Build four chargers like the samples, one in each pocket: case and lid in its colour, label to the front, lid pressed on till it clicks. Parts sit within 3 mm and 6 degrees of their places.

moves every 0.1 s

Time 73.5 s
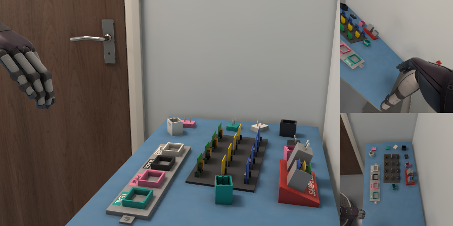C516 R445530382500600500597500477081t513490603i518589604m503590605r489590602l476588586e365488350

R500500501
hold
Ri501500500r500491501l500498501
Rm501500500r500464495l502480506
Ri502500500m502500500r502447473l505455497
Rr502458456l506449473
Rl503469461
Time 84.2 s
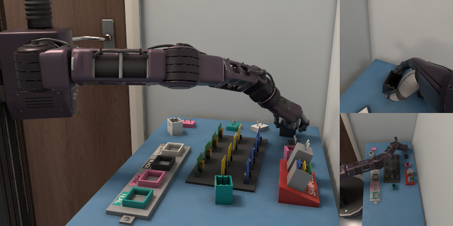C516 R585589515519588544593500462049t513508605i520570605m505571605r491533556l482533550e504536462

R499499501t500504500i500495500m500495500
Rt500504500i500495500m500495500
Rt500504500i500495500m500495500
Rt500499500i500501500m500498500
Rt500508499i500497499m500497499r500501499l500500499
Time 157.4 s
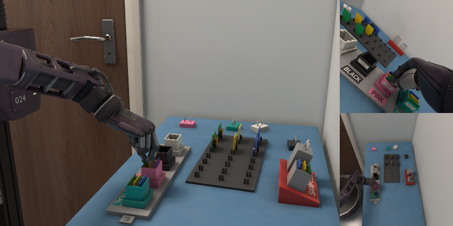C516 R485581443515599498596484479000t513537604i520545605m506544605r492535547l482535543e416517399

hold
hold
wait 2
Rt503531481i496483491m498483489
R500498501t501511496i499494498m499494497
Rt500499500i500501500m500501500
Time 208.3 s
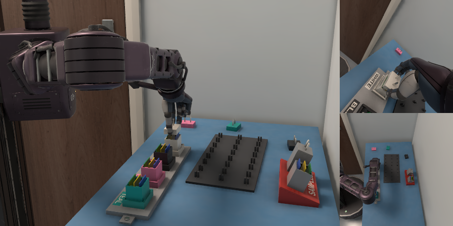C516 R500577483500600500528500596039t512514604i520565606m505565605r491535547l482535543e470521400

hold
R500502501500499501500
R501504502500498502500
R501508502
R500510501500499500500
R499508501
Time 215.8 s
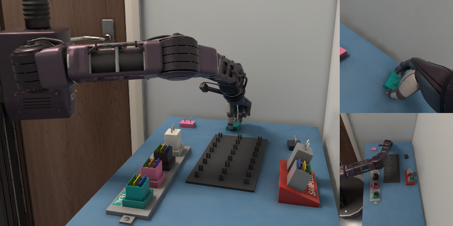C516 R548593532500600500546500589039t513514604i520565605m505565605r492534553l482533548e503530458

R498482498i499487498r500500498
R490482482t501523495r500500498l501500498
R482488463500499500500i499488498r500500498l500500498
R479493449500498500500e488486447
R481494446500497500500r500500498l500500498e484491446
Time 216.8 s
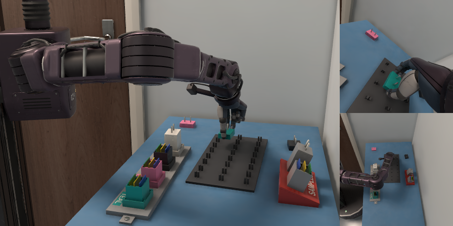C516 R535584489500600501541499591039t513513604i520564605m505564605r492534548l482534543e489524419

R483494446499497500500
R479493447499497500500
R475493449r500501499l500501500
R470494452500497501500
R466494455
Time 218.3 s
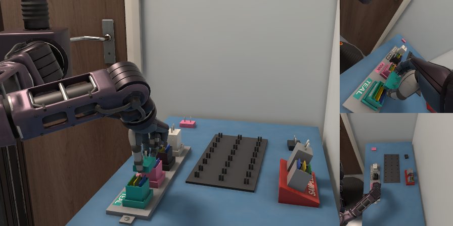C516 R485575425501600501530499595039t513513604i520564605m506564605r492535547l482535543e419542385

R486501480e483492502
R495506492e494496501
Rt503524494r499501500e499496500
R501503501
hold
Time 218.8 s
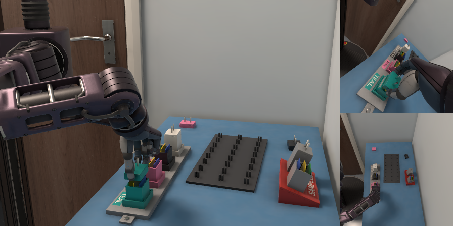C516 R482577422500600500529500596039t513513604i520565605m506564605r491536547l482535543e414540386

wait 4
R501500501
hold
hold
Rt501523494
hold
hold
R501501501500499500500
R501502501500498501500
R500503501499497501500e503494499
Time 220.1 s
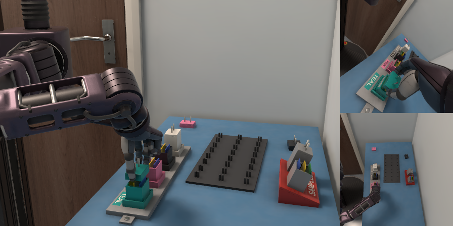C516 R483577422500600500528500596039t513513604i520565605m506565605r491536547l482535543e415540385

R500504501499497501500e502492499
R500507501e501492499
R500510501
R500508501
hold
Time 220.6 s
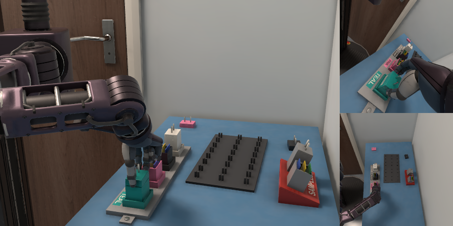C516 R482581422499600500525501597039t513513604i520565605m505564605r491536547l482535543e416537385

hold
R501506501t501528492i499486497m499487496
R500510501t503541483i498479494m499480493
R500513500t504545480i498477493m499478492
R500515500
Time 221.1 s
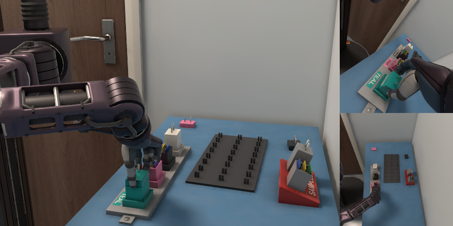C516 R482581422500600500525500597037t513514604i520563605m505563604r491536547l482535543e415537385

R501514500i498477494
R501511500
R501502499
R501494499
R501493500e500494499
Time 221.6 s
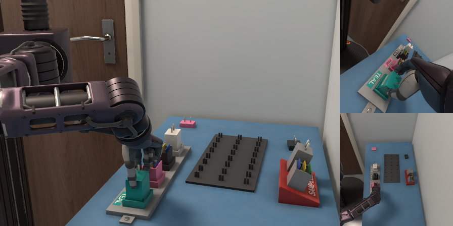C516 R483581422499600500525500597038t512514604i520564605m505564604r491536547l482535543e416537385

hold
hold
hold
R500499501
hold
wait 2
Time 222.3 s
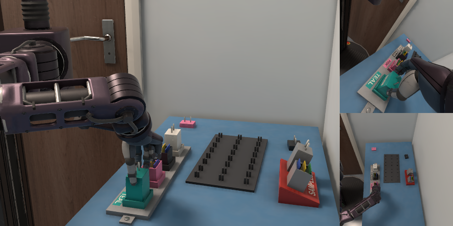C516 R483580422499600500525501597038t512514604i520564605m505564605r491536547l482535543e416535385

hold
hold
Rt506544480m499477491
hold
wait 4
R500502501
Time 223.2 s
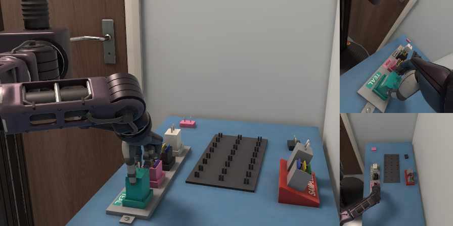C516 R483580422499600500525501597038t513514604i520564605m504564605r491536547l482535543e416535385

R500505501t503535488i498482495m501483494
Rt501513498i499494499m500494499
Rt500499500i500501500m500501500
Rt500497500i500503500m499503500
Rt500496499i500505500m499505500
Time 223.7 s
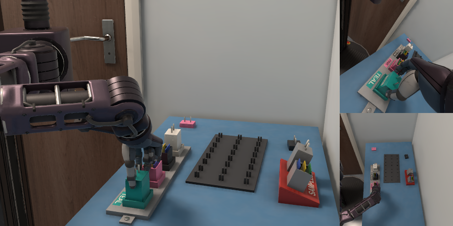C516 R482581422499600500525501597042t513511604i520566605m504565605r491536547l482535543e416535385

Rt500491499i500510500m500511500r500500501l501498502
Rt500494500i500506500m501507500r500498505l500499502
Rt500498500i500502500m502502500r500499504l500499505
R500498501t500502501l500499504
R500489501r500500502l500500503
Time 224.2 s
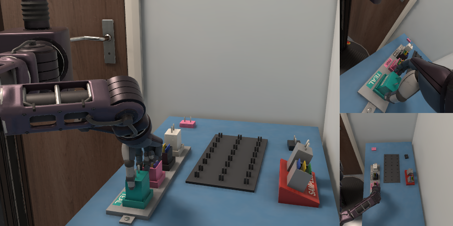C516 R482580422499600500525501597055t513505604i520573605m505573605r491535552l482533548e416535385

R503478502500501500500
R517476511500506500500r500500502l501500501
R532479520500513500500t500503500i500497500m500497500r500499503l501499501
R545485527500518500500t500511500i500494500m500495500r500499502
R550489527500520500500t500503500i500497500m500498500l500500501
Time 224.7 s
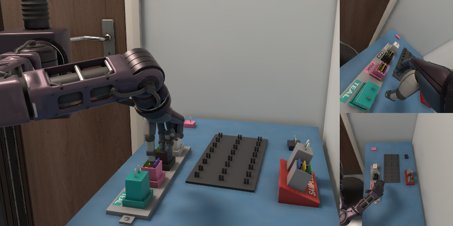C516 R495571429499600500542501591044t513512605i520568605m505569605r491534555l482533550e425534385

R552492527500520500500t500514498i499492499m500493499l500500499
R552493526500520499500t500497500i500501500m500501500l500500501
R552495525500520499500
R552495525500520499500m500503501
R552497527500520499500
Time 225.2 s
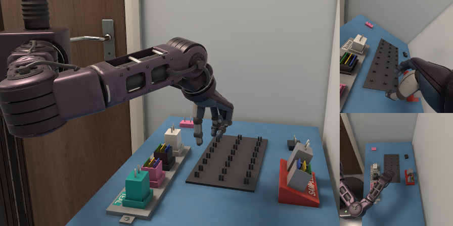C516 R518568440499600500567501574046t513511605i520569605m505569605r491533555l482533551e449534388

R551497528499520499500
R549498530499521499500l501500499
R547499532499521499500
R545500535500521499500
R544501537499520499500
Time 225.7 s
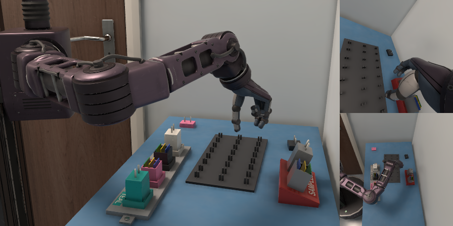C516 R545567457499600501590501544047t513510605i520569605m505569605r491533555l482533550e473534401

R542502539499520499500
R541504540499520499500
R541506541499521498500
R541508542499521498500
R540511541499520499500e531499558
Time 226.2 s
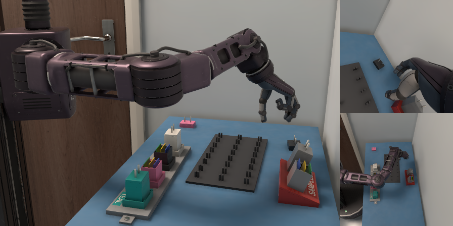C516 R565570477499600501599501511047t513510605i520569605m505569605r491533555l482533550e493534423

R540515540499520499500e528500563
R539521536499519499500e522504565
R535527531499517499500
R525529520499512499500
R513526510499507499500
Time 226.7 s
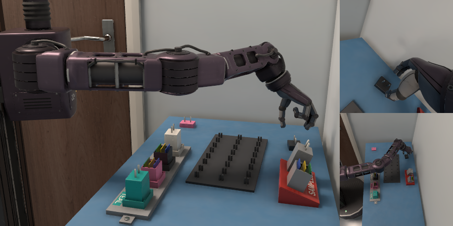C516 R581581492499600500599501484047t513510605i520569605m505569606r491533555l482533550e503537454

R505517503
hold
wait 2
R499500500
hold
R498500500
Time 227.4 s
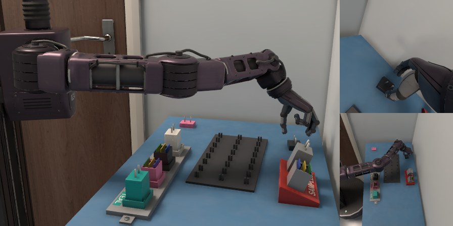C516 R582585492500600500598500483047t513510605i520569605m505569606r491533555l482533550e503539457

hold
hold
hold
R499508500
R499518500
R499523501
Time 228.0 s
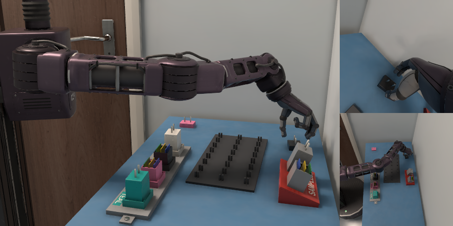C516 R582588492500600500598500483047t513510605i520569605m505569606r491533555l482533550e503541457

R499519501
R499511501500500499500
hold
hold
Rt500505500i500495500m500495500
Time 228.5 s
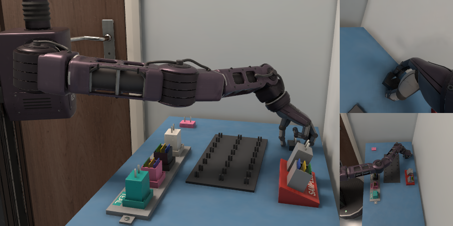C516 R582594492500600500598500483047t513510605i520569605m505569606r491533555l482533550e502544457

hold
Ri500495500m500495500
Rt500504500i500495500m500494500
Rt500505500i500495500m500495500
Ri500495500m500494500
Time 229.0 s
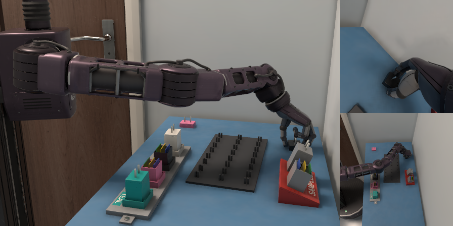C516 R582594492500600500598500483032t513516605i520561605m505561606r491533555l482533550e502544457

Rt500502500i500495500m500494500
Rt500505499i500498500m500497499
Rt501514497i499495499m500495498r500501499l500501499
Rt502523493i499492497m500492496r500500497l500500498
R499498501t502524493i499490497m499490496
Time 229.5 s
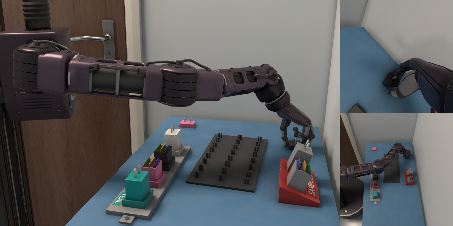C516 R582594492500600500598500483028t513518604i520559605m506559605r491534554l482533549e502544457

R499490501t501524493i499488497m499488496r500500498l501500498
R497480500t501523493r500500498l501501498
R486470496500499500500r500500498
R473466492r500500498l500500498e497479463
R460470487500498500500e492474450
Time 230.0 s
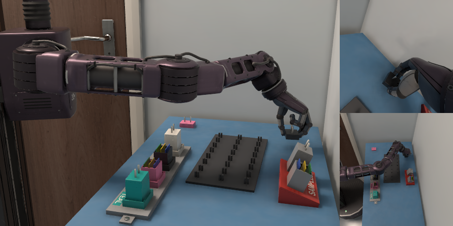C516 R577584490501600500599499484028t513519604i520559605m505559606r492534551l482534546e502539449

R451479485500497500500r500500498l500500498
R445492484500497501500
R447502484500497501500
R459512488
R474517493r500501499l500501499
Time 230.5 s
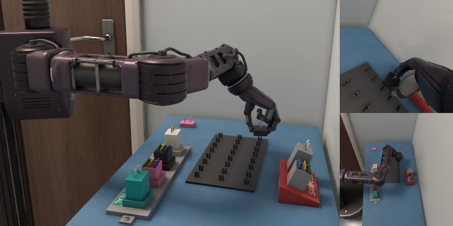C516 R554580483501600500599499488028t513519604i520559605m505559606r492533549l482534544e495535427

R488513498500499501500
hold
hold
R499499501500500501500r500501499l500501499
hold
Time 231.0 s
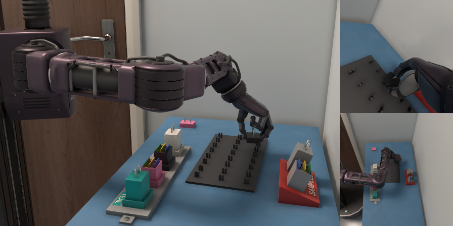C516 R552584482500600500599500489028t513519604i520559605m505559606r492535547l482535543e494537425

hold
B496501497
B486505488
B471511475
B457516464
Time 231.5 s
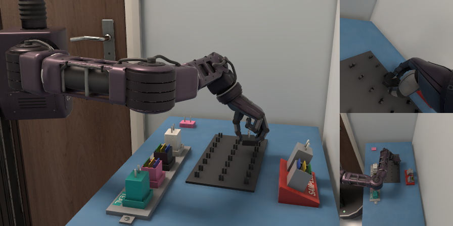C516 R546584478499600500599501485028t513519604i520559605m505559606r492535547l481535542e485537424

B448519456
B446520454
B448520456
B456516463
B469512473
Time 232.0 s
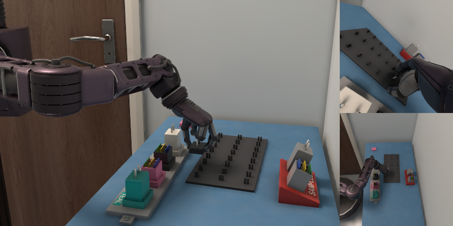C516 R515583466500600500596500472028t513519604i520559605m505559606r492535547l481535542e446537420

B484506486
hold
hold
hold
hold
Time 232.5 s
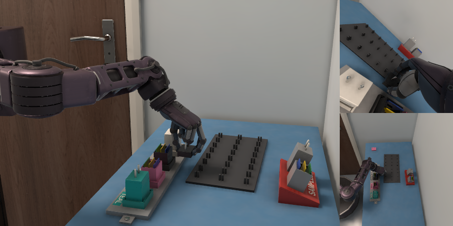C516 R509584463500600500595500468028t513519604i520559605m505559606r492535547l481535542e440537420

hold
hold
hold
R494489500e498490496
R487478500500499500500
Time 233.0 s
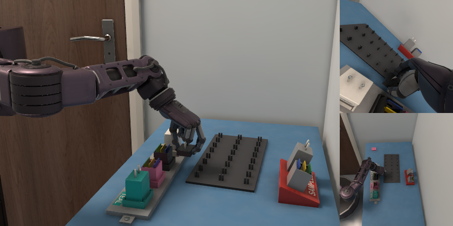C516 R508583463500600500595500468028t513519604i520559605m505559606r492535547l481535542e439536420

R477472499e487470487
R469476499499498500500e483468485
R470487499499498500500e483473486
R477500499e488485491
R488508500500499501500e494492496
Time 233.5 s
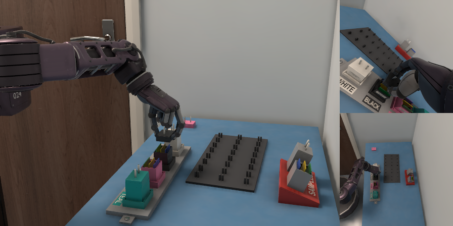C516 R495574462501600500596499471028t513519604i520559605m505559606r492535547l481535542e433524414

R495510501e498496499
R499506501
hold
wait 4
R500499501
hold
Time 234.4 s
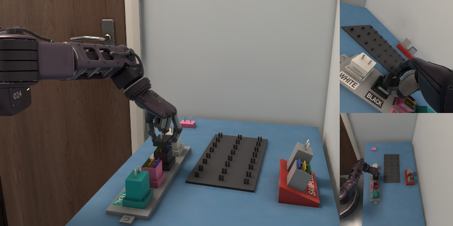C516 R495577462500600500596500471028t513519604i520559605m505559606r492535547l481535542e433523414

hold
hold
R500501501501499499500
R499504501501497498500e497498498
R499508501e498497499
R499510501e501497502
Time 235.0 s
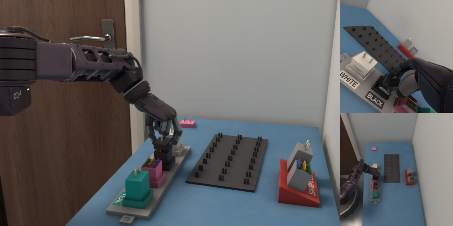C516 R495579462501600501596499474028t513519604i520559605m505559606r492535547l481535542e432522413

R499508502
hold
R499501501
hold
hold
R499505501t504534487i498482494m500482492r499501500l500500501
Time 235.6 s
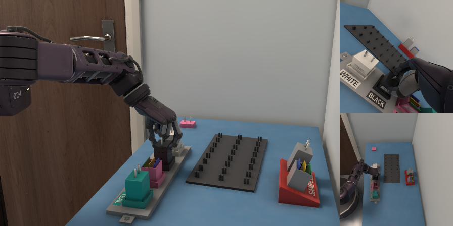C516 R495580462502600501597499474028t513519604i520559605m505559605r492535547l481535542e432522414

R500509501t506543479i497477491m499477489
R499512501t506543478i497476491
R499514500t507544477l501500500
R499514500m503477489
R499512499t506544476m503478490
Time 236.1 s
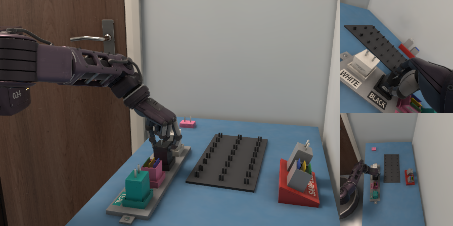C516 R495581463503600501597497474026t512519604i519558605m500557604r491536547l482536543e433523414

R500503499
R499495499
R499493500
hold
R499496501
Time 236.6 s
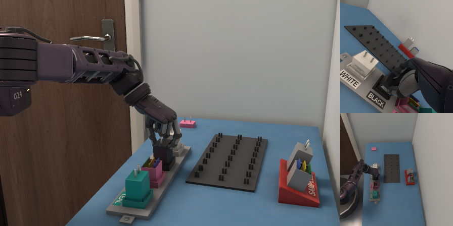C516 R495580462501600501597499474026t512519604i519558605m499557605r491536547l482536543e432522413

hold
hold
hold
R499502501
R499504501t504535485i499482494m505482492
Rt501513497i500494498m502494498
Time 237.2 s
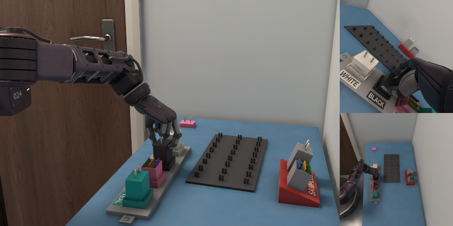C516 R495580463502600501597499474027t513519604i519558605m500557605r491536547l482536543e432523414

Rt500499500i500501500m499501500
Rt499497500i500503500m498503500
R499500501t500496499i500505500m498505500
Rt500492499i500510500m500510500r500499504l500499503
Rt500495500i501507500m503507500r500499503
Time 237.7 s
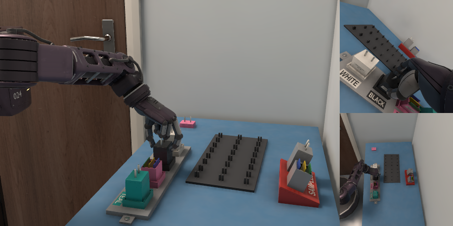C516 R495581462501600501597499474039t513513604i519565605m499564605r491536548l482535544e432523414

Rt500498500i501502500m504503500r500498506l500499503
R500497501m504500500r500500503
R500488501t500502500m503499500r500501503l501498503
R500477503t500495500i500506500m502506500r500500502e498481503
R503475516t500493500i500508500m502508500r500499502l501499502e507470516
